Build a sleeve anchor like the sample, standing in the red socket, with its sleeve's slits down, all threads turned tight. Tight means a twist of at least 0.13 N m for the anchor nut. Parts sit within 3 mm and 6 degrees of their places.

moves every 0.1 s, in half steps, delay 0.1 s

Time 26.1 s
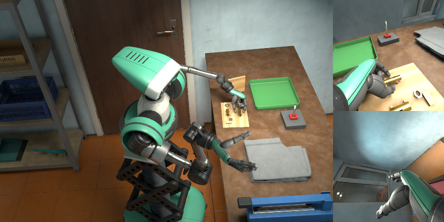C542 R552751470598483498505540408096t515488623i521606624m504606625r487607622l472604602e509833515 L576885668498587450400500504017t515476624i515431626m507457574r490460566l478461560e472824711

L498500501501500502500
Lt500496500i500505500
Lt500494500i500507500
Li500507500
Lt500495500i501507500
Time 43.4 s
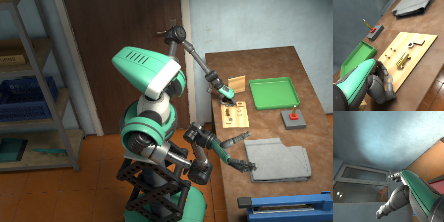C542 R551751470598482498505540408096t515488623i521606624m504606625r487607622l472604602e509833515 L560890686500600500408500539012t517474606i518436608m506457574r490460566l479461559e489776711

L500504500i501505498m500500497r500500497
Lm500500497r500500497l501499498
Lm500500497l500500498
Lm500500497r500500497l500500498
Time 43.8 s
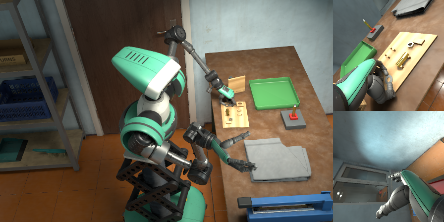C542 R551751470598482498505540408096t515488623i521606624m504606625r487607622l472604602e509833515 L559890686500600500408500539011t518473607i518436607m506457570r490460562l479461556e488776711

Lm500500497r500500497l500500498
hold
Lm500499498r500499498l500499498
hold
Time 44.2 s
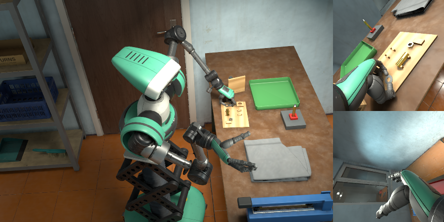C542 R551751470598482498505540408096t515488623i521606624m504606625r487607622l472604602e509833515 L559890686500600500408500539012t518473607i518436607m506456566r490459558l479460553e489776711

hold
L500500500t500497498m500500499r499499499l500499499
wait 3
Le508496497
hold
Le511492496
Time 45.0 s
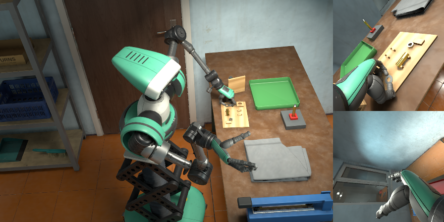C542 R551751470598482498505540408096t515488623i521606624m504606625r487607622l472604602e509833515 L559890686500600500408500539012t518472607i518436607m506456565r490458557l478459552e489776710

hold
hold
L500496500
L500486500
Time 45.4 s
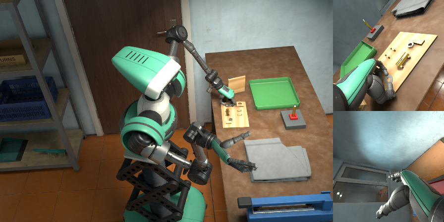C542 R551751470598483498505540408096t515488623i521606624m504606625r487607622l472604602e508833515 L560890686500600500408500539012t518472607i518436607m506456565r490458557l478459552e490775710

L503476497
L510466486500498500500
L524456472500494500500
L546450461500490500500
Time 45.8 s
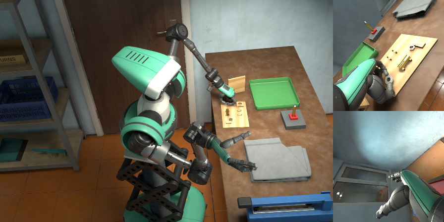C542 R552751470598483498505540408096t515488623i521606624m504606625r487607622l472604602e508833515 L560886685500600500408500539011t518472607i518436608m506456565r490458557l478459552e491770708

L566452454500486500500
L587458453500484500500e518538510
L599464457500484500500e532558512
L604468459500484500500
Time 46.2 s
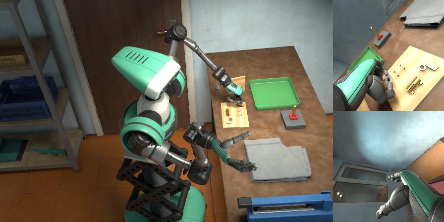C542 R551751470598482498505540408096t515488623i521606624m504606625r487607622l472604602e508833515 L573876676500600500405500530011t518472607i518436608m506456565r490458557l478459552e491774709

L609468460501484497500
L609468460501482497500
L608468462501480497500
L608468462501482497500
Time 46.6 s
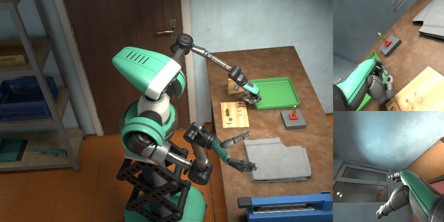C542 R552751470598483498505540408096t515488623i521606624m504606625r487607622l472604602e509833515 L595869667500600500402500519011t518472607i518436608m506456565r490458557l478459552e500796711

L609468460501482497500
L609468455502482499500
L609466454504482499500
L609466455503484497500
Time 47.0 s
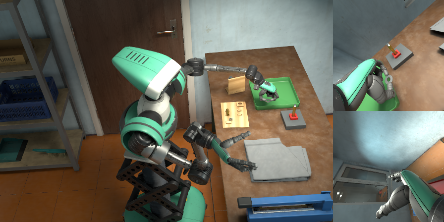C542 R552751471598483498505540408096t515488623i521606624m504606625r487607622l472604602e509833515 L616863660499600499400499505011t518472607i518436608m506456565r490458557l478459552e516826698

L606466459503484497500
L599470461503484497500
L586472466503486497500
L562478476505490496500
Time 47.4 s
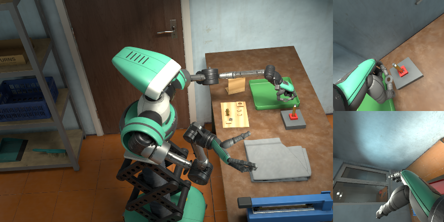C542 R552751470598483498505540408096t515488623i521606624m504606625r487607622l472604602e509833515 L637857651498600498400498493011t518472607i518436608m506456565r490458557l478459552e535827676

L538484489503494497500
L518492498
hold
L501500502501500497500
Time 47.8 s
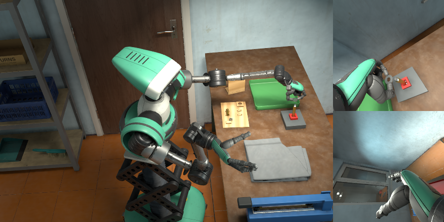C542 R552751470598483498505540408096t515488623i521606624m504606625r487607622l472604602e509833515 L646854648499600499401499489011t518472607i518436608m506456565r490458557l478459552e542822665

L500500500501500497500
hold
hold
hold
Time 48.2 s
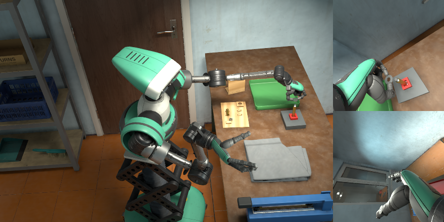C542 R552751470598483498505540408096t515488623i521606624m504606625r487607622l472604602e509833515 L647854648500600500401500488011t518472607i518436608m506456565r490458557l478459552e541822666

L501504496499500498500
L499510492
L499520485499500496500
L499524485499500496500
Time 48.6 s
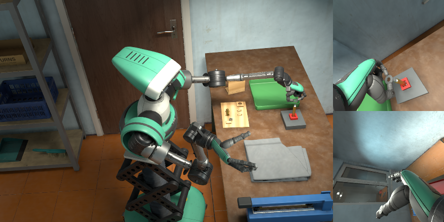C542 R552751470598483498505540408096t515488623i521606624m504606625r487607622l472604602e509833515 L647856647501600500401501488011t518472607i518436608m506456565r490458557l478459552e541823666

L499520490
L501512496499500498500
hold
hold
